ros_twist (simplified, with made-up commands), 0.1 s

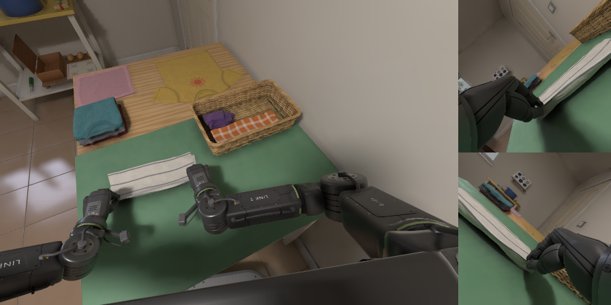R 449 58 833, 49 13 -86, 83 22 51, 0, tips 12 32 105, 18 41 105, 3 42 105, -10 38 102, -24 40 92. L 408 292 834, 51 4 -86, -86 -8 -51, 0, tips 14 -31 105, 19 -41 105, 3 -40 105, -10 -38 102, -23 -40 92. Base. Head -8 55. Camera 124 -9 1413, 57 -8 -82, -14 -99 0

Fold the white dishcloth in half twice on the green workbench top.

right_twist: {linear: {x: -0.051, y: -0.007, z: -0.030}, angular: {x: 0.04, y: -0.04, z: 0.00}}
right_gripper: {position: 0.000}
right_thumb: {thumb_x: 0.000, thumb_y: 0.000, thumb_z: 0.000}
right_index: {index_x: 0.000, index_y: 0.000, index_z: 0.000}
right_middle: {middle_x: 0.000, middle_y: 0.000, middle_z: 0.000}
right_ring: {ring_x: 0.000, ring_y: 0.000, ring_z: 0.000}
right_little: {little_x: 0.000, little_y: 0.000, little_z: 0.000}
left_twist: {linear: {x: -0.047, y: -0.007, z: -0.036}, angular: {x: 0.00, y: -0.11, z: 0.08}}
left_gripper: {position: 0.000}
left_thumb: {thumb_x: 0.000, thumb_y: 0.000, thumb_z: 0.000}
left_index: {index_x: 0.000, index_y: 0.000, index_z: 0.000}
left_middle: {middle_x: 0.000, middle_y: 0.000, middle_z: 0.000}
left_ring: {ring_x: 0.000, ring_y: 0.000, ring_z: 0.000}
left_little: {little_x: 0.000, little_y: 0.000, little_z: 0.000}
cmd_vel: {linear: {x: 0.000, y: 0.000}, angular: {z: 0.00}}
head: {pan: 0.00, tilt: 0.00}
